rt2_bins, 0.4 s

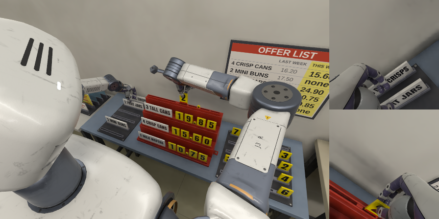R 629 32 1074, 5 0 -100, 100 0 5, 2, tips 15 38 124, 23 55 126, 7 56 125, -10 41 60, -21 41 54. L 691 413 887, 4 0 -100, -100 1 -4, 26, tips 15 -26 124, 23 -67 126, 7 -67 125, -10 -40 66, -21 -39 59. Base. Camera 25 -206 1571, 64 37 -67, 44 -90 -8

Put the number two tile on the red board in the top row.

0 128 128 125 135 122 128 254 128 128 128 128 128 128 128 128 128 128 128 128 128 128 128 128 128 128 128 128 128 185 128 128 128 128 128 128 128 128 128 128 128 128 128 128 128 128 128 128
